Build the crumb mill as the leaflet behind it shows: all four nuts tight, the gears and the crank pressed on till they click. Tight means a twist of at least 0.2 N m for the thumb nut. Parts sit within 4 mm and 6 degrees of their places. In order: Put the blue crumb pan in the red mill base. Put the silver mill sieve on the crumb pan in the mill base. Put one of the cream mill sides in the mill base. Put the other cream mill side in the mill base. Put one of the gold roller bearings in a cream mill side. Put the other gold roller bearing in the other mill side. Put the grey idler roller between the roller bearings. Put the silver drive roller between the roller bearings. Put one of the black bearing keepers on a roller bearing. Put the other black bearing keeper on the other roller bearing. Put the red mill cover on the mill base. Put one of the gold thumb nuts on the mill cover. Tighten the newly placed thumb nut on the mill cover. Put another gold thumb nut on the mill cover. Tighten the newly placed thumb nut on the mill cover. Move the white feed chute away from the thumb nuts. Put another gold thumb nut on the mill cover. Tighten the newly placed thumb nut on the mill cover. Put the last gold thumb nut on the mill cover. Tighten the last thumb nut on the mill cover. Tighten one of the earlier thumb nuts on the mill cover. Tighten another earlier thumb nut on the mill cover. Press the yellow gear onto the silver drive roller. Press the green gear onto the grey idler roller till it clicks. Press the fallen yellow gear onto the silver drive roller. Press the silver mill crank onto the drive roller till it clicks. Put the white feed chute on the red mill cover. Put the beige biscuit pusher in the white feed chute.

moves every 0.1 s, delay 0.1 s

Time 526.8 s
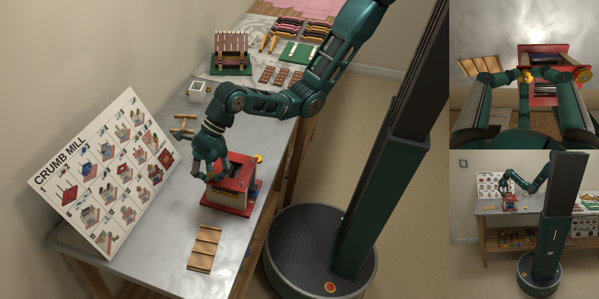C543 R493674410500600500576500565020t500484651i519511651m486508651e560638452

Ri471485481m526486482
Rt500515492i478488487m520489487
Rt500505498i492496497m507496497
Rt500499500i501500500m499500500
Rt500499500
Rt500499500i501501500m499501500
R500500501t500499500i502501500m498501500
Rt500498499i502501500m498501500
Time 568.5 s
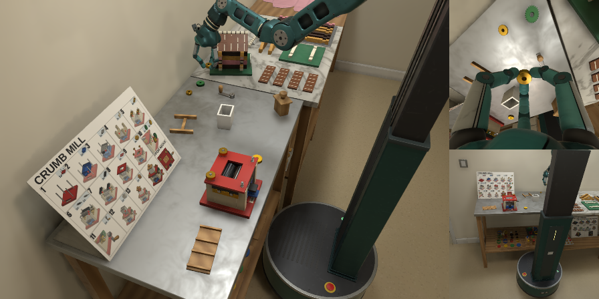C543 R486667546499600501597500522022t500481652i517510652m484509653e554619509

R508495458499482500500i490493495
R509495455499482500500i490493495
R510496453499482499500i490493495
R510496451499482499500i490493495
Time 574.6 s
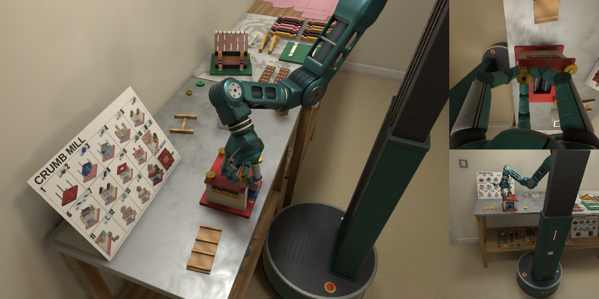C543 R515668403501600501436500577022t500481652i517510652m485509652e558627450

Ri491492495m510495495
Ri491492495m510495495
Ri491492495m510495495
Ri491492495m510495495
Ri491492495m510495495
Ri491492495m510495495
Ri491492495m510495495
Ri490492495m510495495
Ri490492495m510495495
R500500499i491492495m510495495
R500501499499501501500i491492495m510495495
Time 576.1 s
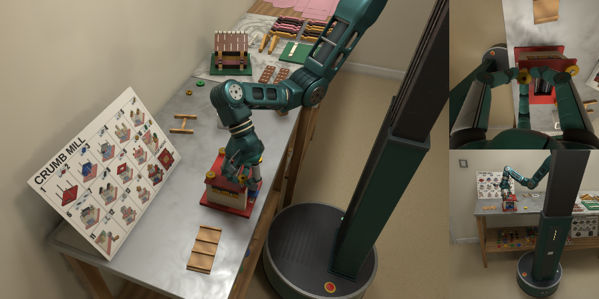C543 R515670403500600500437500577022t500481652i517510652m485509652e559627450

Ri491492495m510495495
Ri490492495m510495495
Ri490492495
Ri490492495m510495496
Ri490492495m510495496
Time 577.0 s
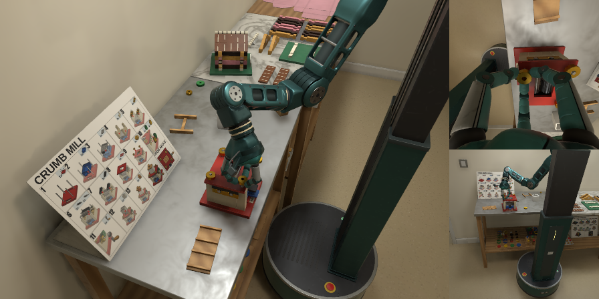C543 R515671403500600500437500577022t500481652i517510652m485509653e559627450

R500502500i491492495m510495495
R500505500i491492495m510495495
R500507500i491492495m510495495
R500507500i491492495m510495495
Ri491492495m510495495
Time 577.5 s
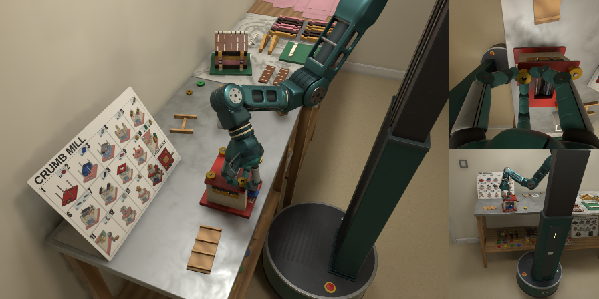C543 R515673403500600500437500577022t500481652i517510652m485509653e560628451

R501501500i491492495m510495495
Ri491492495m510495495
Ri490492495m510495495
Ri490492495m510495495
Ri490492495m510495495
Ri490492495m510495495
R500500500500510500500i490491495m510495495
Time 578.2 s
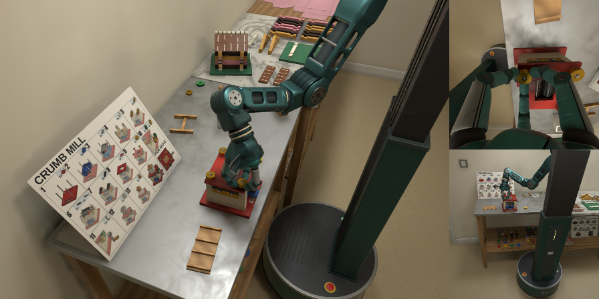C543 R515674403500600500437500577022t500481652i517510652m485509652e560628451

R501500500500523500500i490491495m510495495
R501500500500530500500i490492495m510495495
R501500499500531500500i490492495m510495495
R501500499500531500500i491492495m510495495
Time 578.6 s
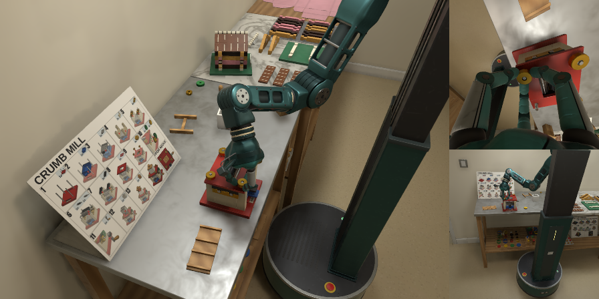C543 R515674403500600500471500596022t500481652i518510652m485509652e565631454

R501500499499531501500i491492495m510495495
R501500499499531501500i490492495m510495495
R501500499500530500500i490491494m510495495
R500500499500530500500i491492495m510496495
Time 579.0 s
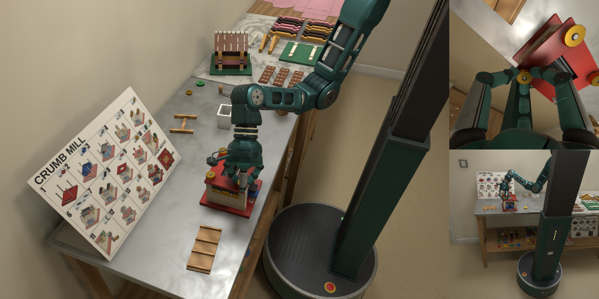C543 R515674403500600500517500599022t500481652i518510652m485509652e571634456

R500500499500531500500i491492495m510496495
R501500499500531501500i491492495m510496495
R501500499500530501500i490491494m510496495
R500500499500520500500t501509496i491492495m510496496
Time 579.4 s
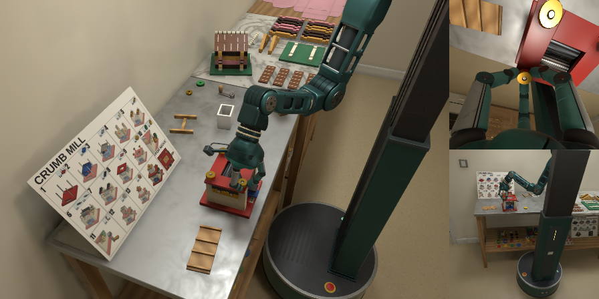C543 R515674403500600500559501581022t500481652i518510652m485509652e576635456

R500500499500508500500t501509496i491492495m509496496
Rt501509496i490492495m510496496
Rt501509496i490491494m510496495
Rt501508497i492493496m508496496
R500500500500499500500t500503499i496497499m504498499
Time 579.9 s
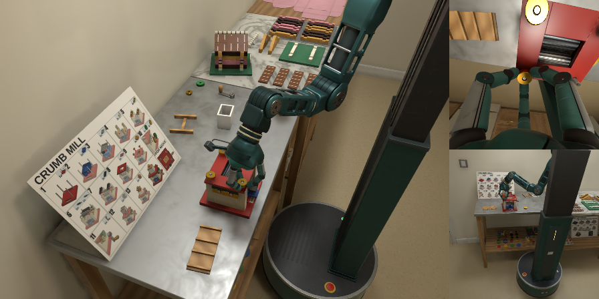C543 R515674403500600500565501576022t500481652i518510652m485509652e576635456

R499500500500496500500t500499500i501500500m499500500
R499500501501482500500t500499500
R499501501501466500500t500498500i501501500m499501500
R499500500500457499500t500498500i502501500m498501500
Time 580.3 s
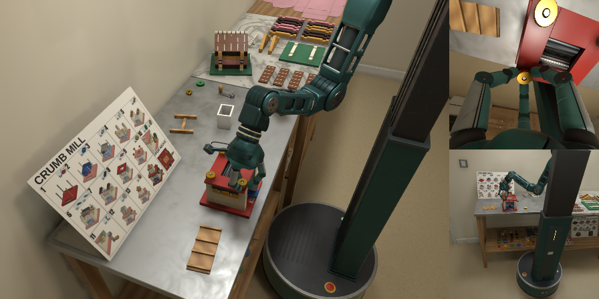C543 R515674403499600500542500591025t500479653i519511652m483510653e574635456

R499500500500453499500t500496500i504502500m496502500
R499500500500451500500
R500500500500451500500t500503500i498499500m502499500
R499500500500452499500t500506500i494497500m505497500
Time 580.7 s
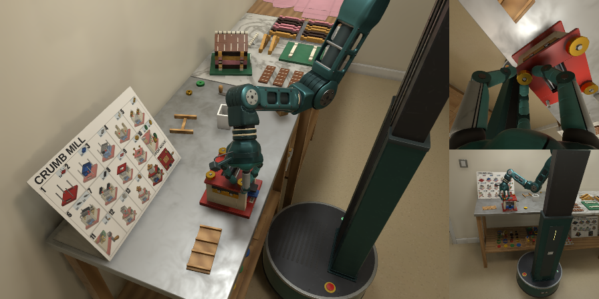C543 R515674403499600500471499596031t500476653i522512653m480511653e565631453

R499500500500455499500
R499499500499485500500t500506500i495497500m505497500
R500499500500523500500t500502499i498499499m503498498
R500500501500544500500t500505497i494496496m509495495
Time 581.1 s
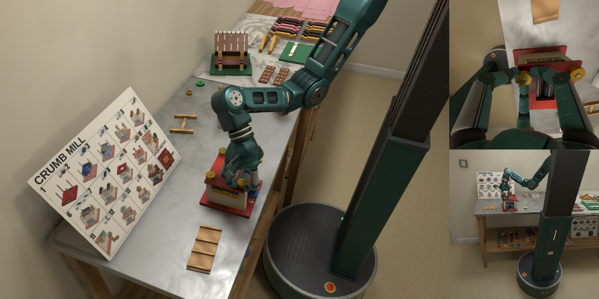C543 R515674403500600500452500588023t500481654i517510653m483510654e562629452

R500500501500548500500t500509495i490494494m513493493
R500500500500549500500t500510495i488493494m513492493
R500499500500549501500t500511495i488493494m514492493
R500499500500548501500t500511495i487493493m514492492
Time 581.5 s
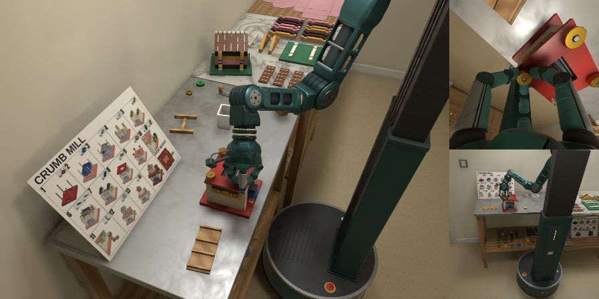C543 R515674403501600501523499597021t500481652i516509652m484509653e572634456

R500499500500547501500t500510496i489494495m512493494
R500499500499531501500t500504499i495497498m505497498
R500499500499508501500t500499500i501500500m499500500
R500499500500485500500t500499500
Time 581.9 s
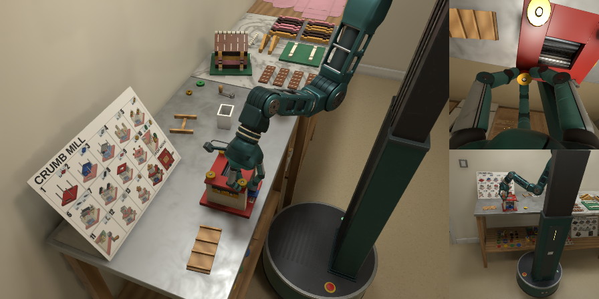C543 R515674403500600499563501578023t500481653i517510652m483510653e576635456

R500499500501466500500t500498500i501501500m499501500
R500500500501456500500t500498500i502501500m498501500
R500501500500453500500t500496499i504502499m496502499
R500500500499452499500i503502500
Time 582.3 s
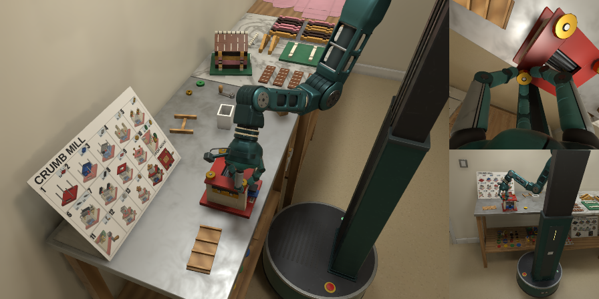C543 R515674403499600501508500600029t500477653i520511652m481511653e570633455

R500500500500451499500t500503500i499499500m502499500
R499500500500451500500i494497500m504498500
R500500500500454500500
R500499500500485499500t500505500i496498500m505497500
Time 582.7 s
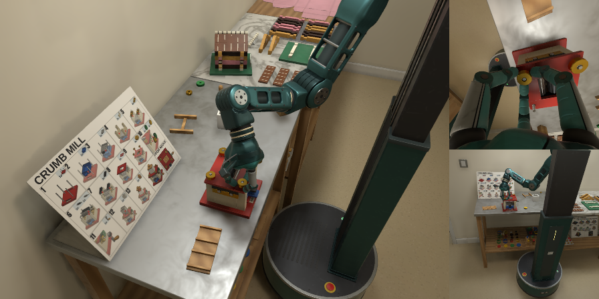C543 R515674403499600500440500580025t500479653i518510653m482510653e561628451

R500499500500523499500t500503499i498499499m503498499
R500500501500544500500t500506497i493496496m509495496
R501500501500549500500t500508495i490494494m512493493
R501500500500549500500t500510495i489494494m512493493
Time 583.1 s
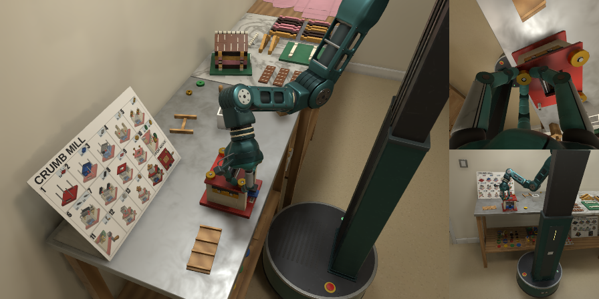C543 R515674403501600500487500599022t500480652i517510652m483510652e567632454

R500500500500549501500t500511495i488493494m512493493
R500499500500549501500
R501499500500547501500t500509496i490494495m510494495
R500499499500530501500t500504498i496498498m504497498
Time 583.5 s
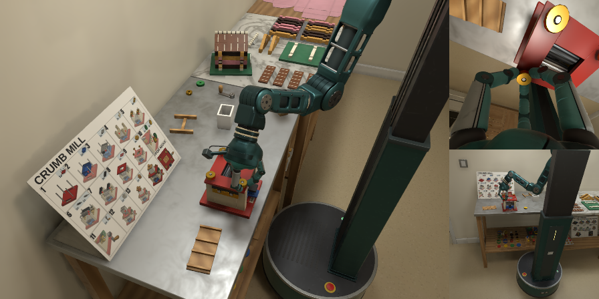C543 R515674403501600500556499583022t500481652i516509652m484509652e575635456

R500499499500508501500t500499500i501500500m499500500
R500499500500485501500
R500499500500467500500t500498500i501501500m499501500
R500499500500456499500t500498500i501501500m498501500
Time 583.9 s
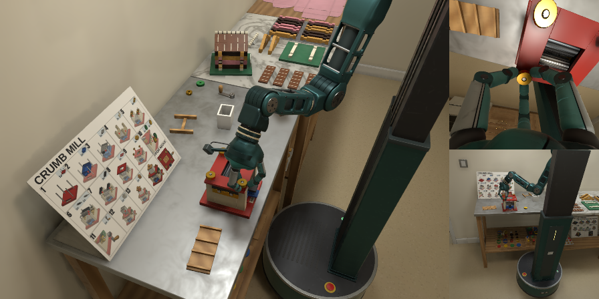C543 R515674403500600500543500590026t500479652i518510652m482510652e574635456

R500500500500452499500t500497500i502501500m497501500
R500500500500451500500
R500500500500451500500t500501500i499500500m501499500
R499500500500452499500t500505500i496498500m504498500
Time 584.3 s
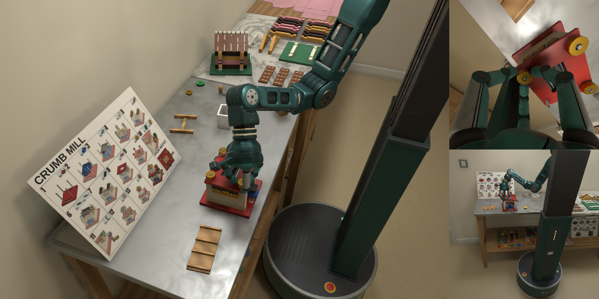C543 R515674403499600501471499596030t500476652i520511652m480512652e565631453

R499500500500454499500
R500500500499485499500t500504500i499499500m504498500
R500500500500523500500t500501499i498499499m502499499
R500500501500544500500t500504498i494496497m508496496
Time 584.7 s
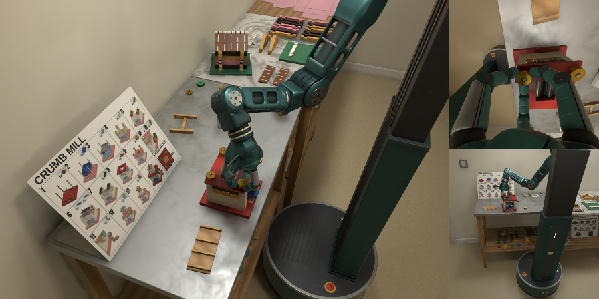C543 R515674403500600500452500588024t500480653i518510652m482510653e562629452

R501500500500549500500t500508496i490494495m511494494
R500500500500549500500t500510496i488493494m512493494
R500499500500548501500t500510495i487493493m512493493
R500499500500549501500t500510496
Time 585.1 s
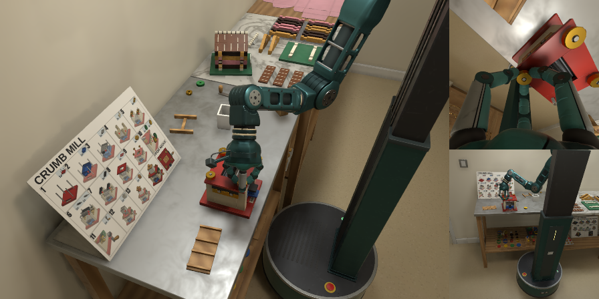C543 R515674403501600501523499597021t500481652i516509652m484509652e571634456

R501499500500548501500t500508497i490494495m511494495
R500499500499530501500t500503499i496498498m505497498
R500499500499508501500t500499500i501500500m499500500
R500499500500485500500t500499500
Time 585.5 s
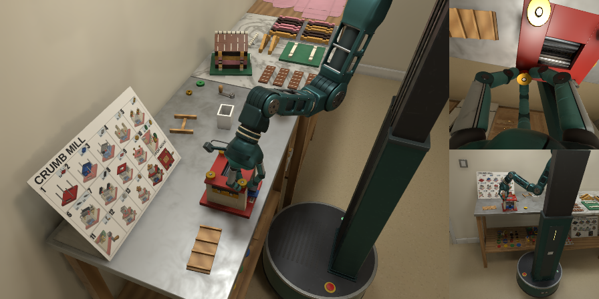C543 R515674403500600499563501578023t500480652i517510652m483510652e576635456

R500499500501466500500t500498500i501501500m499501500
R500500500501456500500t500498500i502501500m498501500
R500501500500453500500t500497500i503502500m497502500
R500500500499452499500i502501500
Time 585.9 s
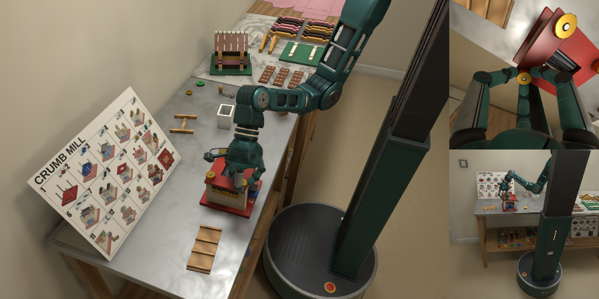C543 R515674403499600501508500600028t500477652i519511652m481511652e570633455

R500500500500451499500t500502500i499500500m501499500
R499500500500451500500t500505500i497498500m504498500
R499500500500454500500
R500499500500484499500t500505500i496498500m504498500
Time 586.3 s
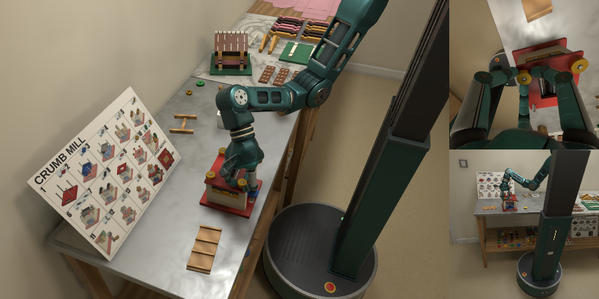C543 R515674403499600500438500578025t500480653i518510652m482510653e561628451

R500499500500523499500t500500499i496498500m499500500
R500500501500544500500t500503498i496498498m505497497
R501500501500549500500t500507496i492495495m511494494
R501500500500549500500t500512495i488493493m515491492
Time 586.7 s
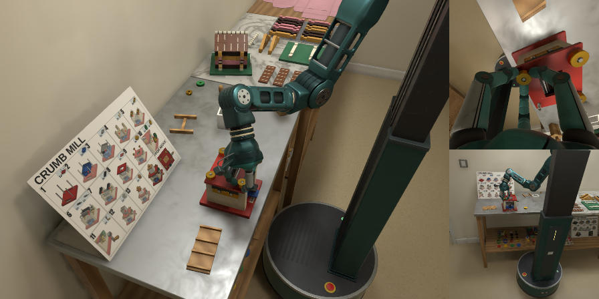C543 R515674403501600500486500599022t500480652i517510652m483510652e567632454

R501499500500549501500m513492494
R501499500500549501500
R501499500500548501500
R500499500500533501500
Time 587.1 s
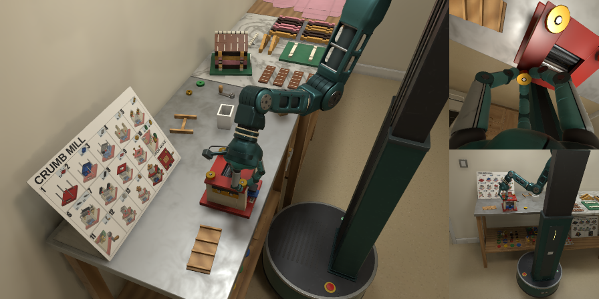C543 R515674403501600500561499579021t500481652i516509652m484509652e575635456

R500499500500513501500
Rt500509497i490494495m511493495
R500499500500500501500t500507497i492496496m508495496
hold
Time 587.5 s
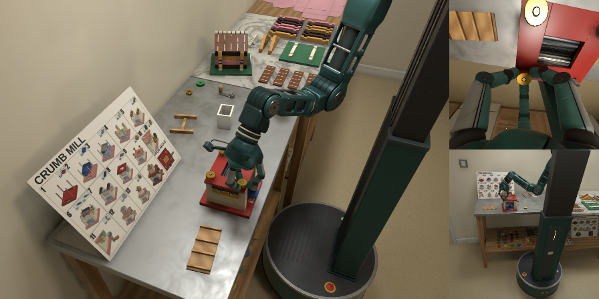C543 R515674403500600500565500576022t500481652i516509652m483510652e576635456

Rt500506497i493496497m507495496
R500499500500498500500t500503499i497498499m503498499
R500499499500495500500t500499500i501500500m499500500
R500500500500483500500
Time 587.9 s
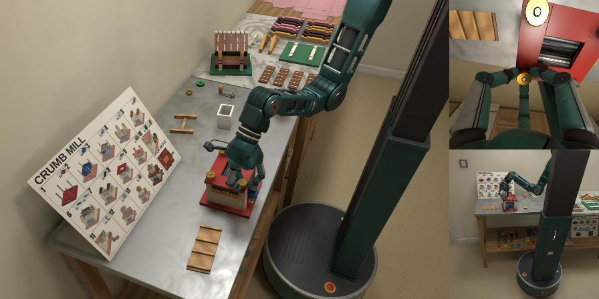C543 R515674403500600500562500578023t500480652i517510652m483510652e576635456

R500500500500467500500t500498500i501501500m499501500
R500500500500457500500t500498500i501501500m498501500
R500500500500453500500t500496500i503502500m497502500
R499500500500451500500t500497500i503502499
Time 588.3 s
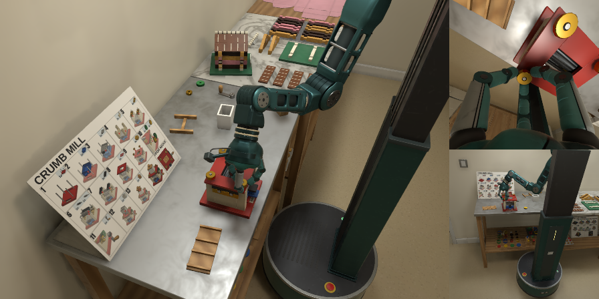C543 R515674403500600500508500600028t500477652i519511652m481511652e570633455

R499500500500451499500t500502500i499499500m502499500
R499500500500452499500t500505500i497498500m504498500
R500500500500454500500t500505500i492495501
R500500500500484500500t500505500i496498500m504497500
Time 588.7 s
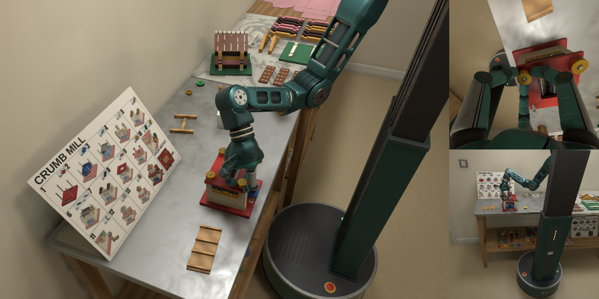C543 R515674403499600500438500578025t500480653i517510653m482511653e560628451

R500500500500523500500t500501499i499499499m502499499
R500500501500544500500t500505498i495497496m509495496
R500500500500549500500t500509496i489494494m513492493
R500499500500549500500t500511495i487493493m514492492
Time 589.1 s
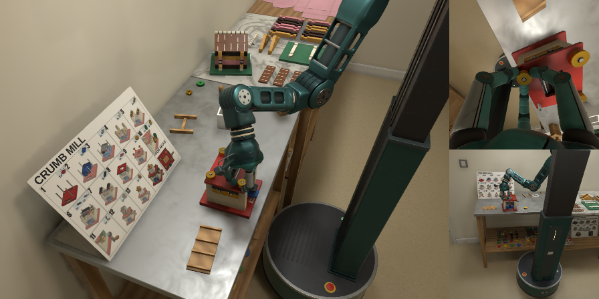C543 R515674403500600501487499599022t500481652i517510652m483510652e567632454

R500499500500549501500
R500499500500549501500
R500499500499547501500t500509496i490494495m511493494
R500499500499530501500t500504499i496498498m505497498
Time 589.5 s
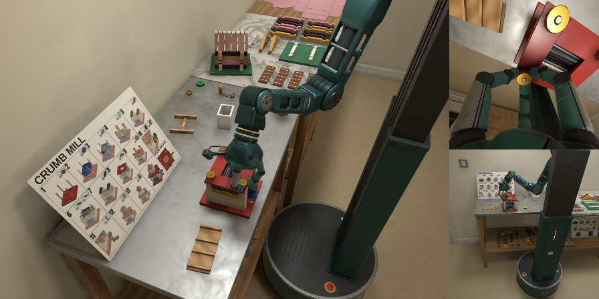C543 R515674403500600500556500583021t500481652i516509652m484509652e575635456

R500499500500508501500t500499500i501500500m499500500
R500499500500485500500t500499500
R500499500500467500500t500498500i501501500m499501500
R500500500500456500500t500498500i502501500m498501500
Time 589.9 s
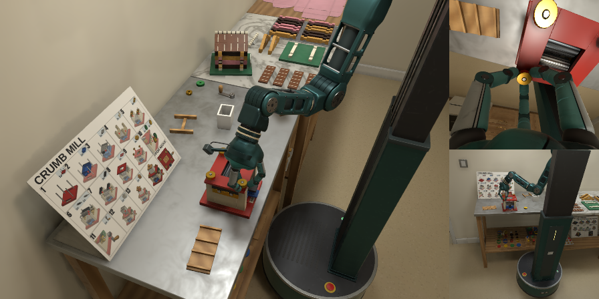C543 R515674403500600500543500590025t500479653i518510652m482511653e574635456

R500500500501452499500t500496500i503502500m497502500
R500500500500451499500
R500500500500452499500t500502500i499500501m502499500
R500500500500452500500t500505500i496498501m505497500
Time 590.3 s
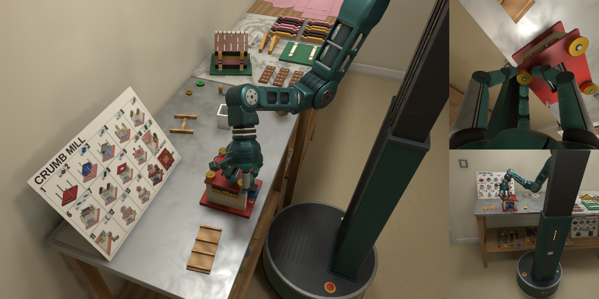C543 R515674403500600500463499593029t500478653i520512653m480511653e565631453

R500500500500454500500t500505500i496498500
R500500500500484499500t500505500i495497500m505497500
R499500500500523499500t500502499i497498499m503498499
R500500500500544500500t500506497i492495496m509495495
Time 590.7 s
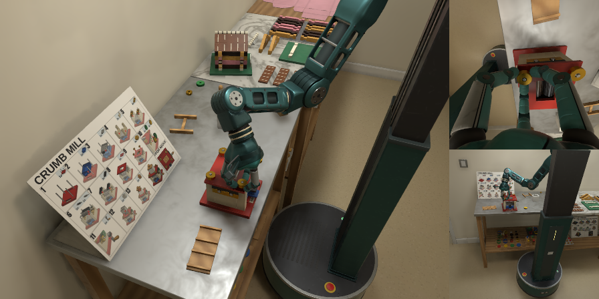C543 R515674403500600500452500588024t500481653i517510653m482510654e562629452

R500500500500549500500t500510495i488493493m514492492
R500499500500549501500t500511494i486492492m515491491
R500499500500549501500t500511495i487493493m514492492
R501499500499548501500
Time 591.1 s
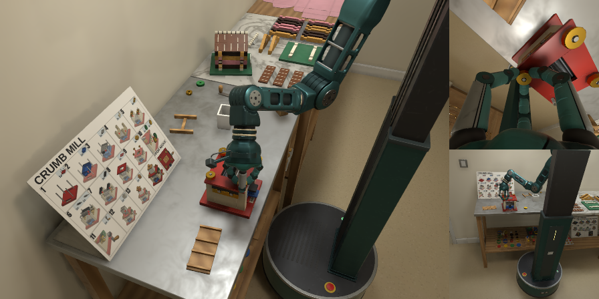C543 R515674403501600501532499595021t500481652i516509652m484509652e571634456

R501499500499547501500t500509496i489494495m512493494
R500498499500530501500t500504499i495497498m505497498
R500498499500508501500t500499500i501500500m499500500
R500499500500485500500t500499500
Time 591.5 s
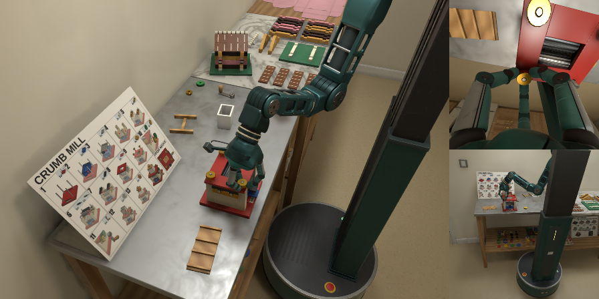C543 R515674403500600500562500578023t500481653i517510653m483510653e576635456

R500500500500467500500t500498499i501501499m499501499
R500500500500456500500t500498499i501501499m498501499
R500500500500452500500t500496500i503502500m497502500
R500500500500451499500t500497500
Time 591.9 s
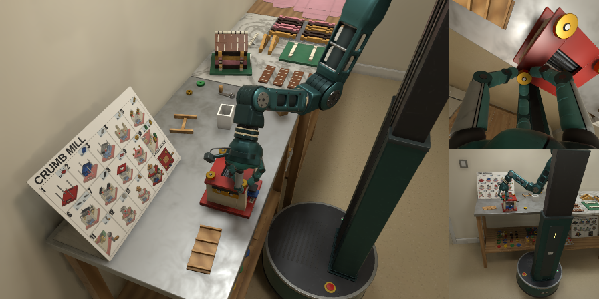C543 R515674403499600500508500600028t500477652i519511652m481511652e570633455

R500500500500452499500t500500501i499499500m501500500
R499500500500452500500t500506500i496498500m504498500
R499500500500454500500t500507500
R500500500500484499500t500505500i496498500m504498500
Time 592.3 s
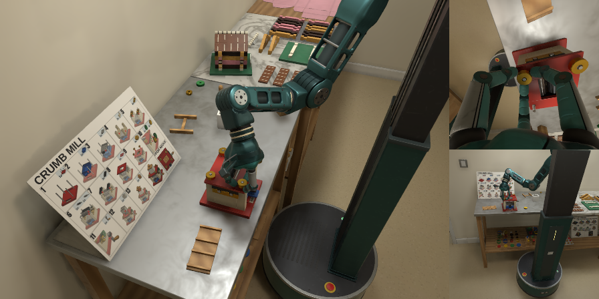C543 R515674403499600500440500580025t500480653i518510653m482511653e560628451

R500500500500523499500t500501499i498499499m502499499
R500500501500544500500t500504498i494496497m508495496
R501500501500549500500t500509496i489494494m513492493
R501500500500549500500t500511495i487493493m515491492
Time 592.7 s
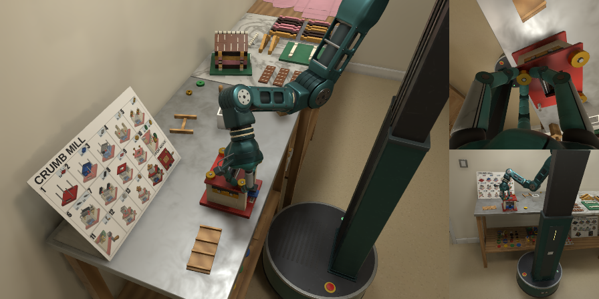C543 R515674403500600500486500599023t500481652i517510652m483510652e567632454

R501499500500549501500m513492493
R501499500500549501500
R501499500500547501500t500509496i489494494m511493494
R501499500500531501500t500503499i495497498m505497498
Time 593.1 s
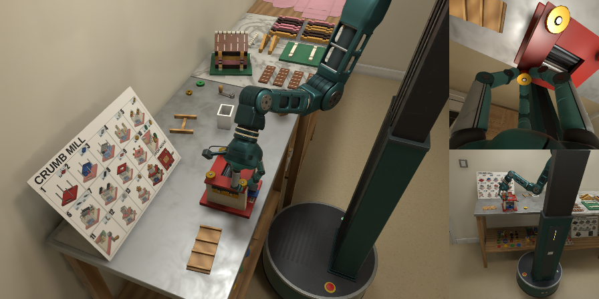C543 R515674403501600500555499583022t500481652i516509652m483510652e575635456

R501499500500509501500t500499500i501500500m499500500
R500499500500485501500t500499500
R500499500500466500500t500499500i501501500m498501500
R500500500500456500500t500498500i502501500m498501500
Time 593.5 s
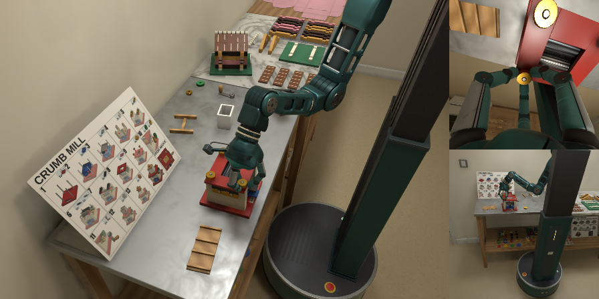C543 R515674403500600500534500594026t500479652i518511652m481511652e574635456

R500500500500453500500t500497500i503502500m497502500
R499500500500452500500
R499500500500452500500t500502500i499499500m501499500
R499500500500452499500t500505500i496498500m504498500
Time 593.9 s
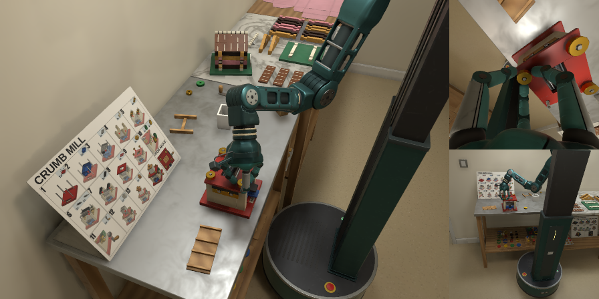C543 R515674403499600500463500593029t500478653i520512652m480512652e565631454

R500500500500454499500t500505500
R500499500500484500500t500505500i496498500m504498500
R500499500500523500500t500500499i499500500m504498500
R500500501500544500500t500504498i496498498m505497498
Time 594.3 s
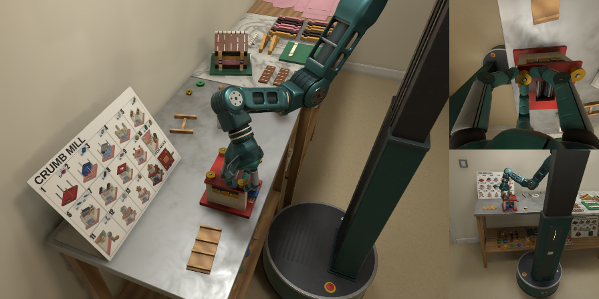C543 R515674403500600500460500592024t500480653i518510653m482510653e562629452

R500500501500549500500t500508496i491495495m510494494
R500500500500549500500t500513495i486492493m514492492
R500500499500549501500
R500499500500549501500m512493494
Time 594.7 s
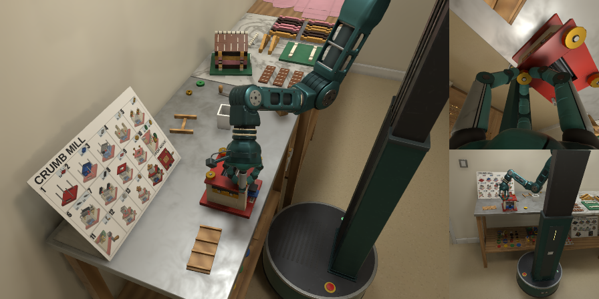C543 R515674403501600501523499597021t500482652i516509652m484509652e572634456

R500499500500547501500t500511495
R500499500499532501500m512493493
hold
R500499500500502500500t500508496i491495495m509495495
